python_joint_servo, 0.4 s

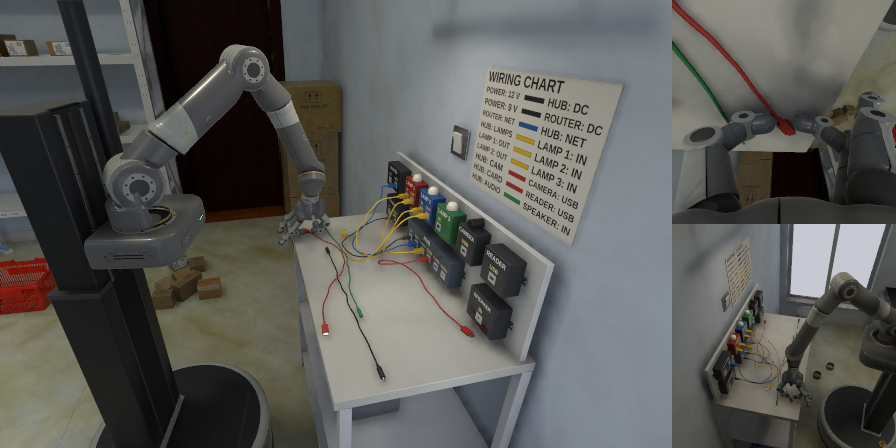R joints -33 47 4 108 -134 -28 -5, 451 391 4, -9 32 -94, -98 -20 3, 21, tips 0 -23 156, 30 104 173, 0 22 159, -30 101 174. Torso joints 780. Camera 507 -860 671, 4 89 -45, 100 -4 -1
arm.servo_j([-0.569, 0.817, 0.074, 1.877, -2.333, -0.487, -0.084])
arm.gripper.move(0.021)
arm.move_thumb(0.000, -0.023, 0.156)
arm.move_index(0.030, 0.104, 0.173)
arm.move_middle(0.000, 0.022, 0.159)
arm.move_ring(-0.030, 0.101, 0.174)
torso.move(0.780)

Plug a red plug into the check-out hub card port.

arm.servo_j([-0.391, 0.841, 0.208, 1.902, -2.260, -0.476, -0.257])
arm.move_index(0.030, 0.106, 0.172)
arm.move_middle(0.000, 0.021, 0.160)
arm.move_ring(-0.030, 0.100, 0.174)
